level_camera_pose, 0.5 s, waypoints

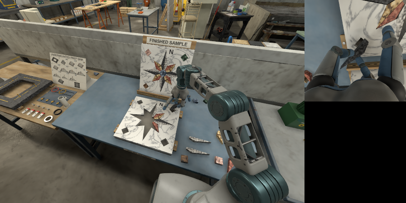R 176 611 545, 1 100 0, -38 0 92, 12, tips 0 -16 157, 102 0 154, 0 14 157, -100 0 154. Base. Camera 693, 0 73 68, 100 0 0
R544653386501600500462500592012t500500500i500500500m500500500r500500500 B500500500

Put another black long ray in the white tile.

R514653384500600500420500560000t500508496i496500501m500486493r502500501
